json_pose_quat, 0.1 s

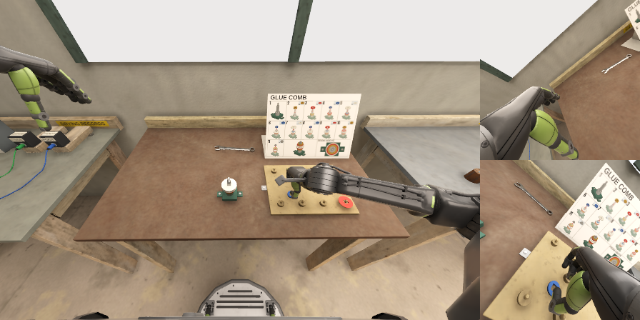R 460 -194 37, 2 1 -100, 100 1 2, 26, tips 16 19 107, 16 76 107, 6 43 74, -10 40 66, -22 39 60. L 433 392 381, 0 0 -100, -100 0 0, 96, tips 15 12 123, 21 -106 124, 4 -106 125, -13 -107 122, -28 -104 102. Base. Head 0 46. Camera 103 1 563, 70 0 -72, 0 -100 0
{"right": {"position": [0.460, -0.194, 0.037], "rotation": [0.003, 0.702, 0.712, 0.009], "gripper": 0.026, "thumb": [0.016, 0.019, 0.107], "index": [0.016, 0.076, 0.107], "middle": [0.006, 0.043, 0.074], "ring": [-0.010, 0.040, 0.066], "little": [-0.022, 0.039, 0.060]}, "left": {"position": [0.433, 0.392, 0.381], "rotation": [0.002, 0.707, -0.707, 0.000], "gripper": 0.096, "thumb": [0.015, 0.012, 0.123], "index": [0.021, -0.106, 0.124], "middle": [0.004, -0.106, 0.125], "ring": [-0.013, -0.107, 0.122], "little": [-0.028, -0.104, 0.102]}, "base": [0.000, 0.000, 0.000], "head": [0.001, 0.801]}

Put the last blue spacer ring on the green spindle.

{"right": {"position": [0.452, -0.200, 0.031], "rotation": [0.002, 0.677, 0.736, 0.009], "thumb": [0.016, 0.018, 0.107], "ring": [-0.010, 0.041, 0.066], "little": [-0.021, 0.039, 0.060]}, "left": {"rotation": [0.001, 0.707, -0.707, 0.000]}}
